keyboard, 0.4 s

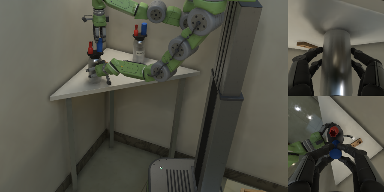R -193 861 1775, 0 100 0, -29 0 96, 5, tips 19 -11 145, 18 10 145, -18 11 145, -18 -13 146. L -215 1057 1765, -49 54 69, -82 0 -58, 67, tips 18 43 146, 18 -40 147, -18 -39 147, -18 43 147. Base. Camera 1942, 3 57 82, 100 -6 0

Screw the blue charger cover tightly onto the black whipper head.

R> d1 f1 e45 x5 thumb 1 2 -1 index 0 -2 -1 middle 0 -3 -2 ring 0 3 -2 L> x15
